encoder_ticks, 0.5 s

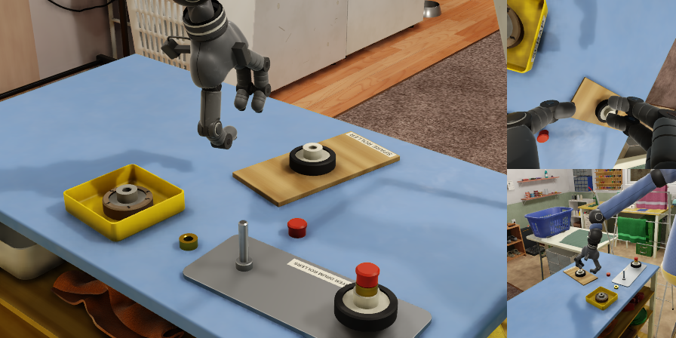R joints 75 35 -107 99 -52 -32 125, 789 -142 110, 35 5 -94, 87 35 34, 47, tips 0 -35 158, 15 34 161, -15 34 161. Torso joints 931. Base. Camera 20 -1044 654, 58 66 -47, 74 -67 -2
2906,2449,828,3173,1453,1680,3475,47,0,-35,158,15,34,161,-15,34,161,931,0,0,2048

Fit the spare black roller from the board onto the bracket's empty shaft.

2948,2315,795,2822,1343,2021,3388,47,0,-35,159,15,34,161,-15,34,161,929,0,0,2048
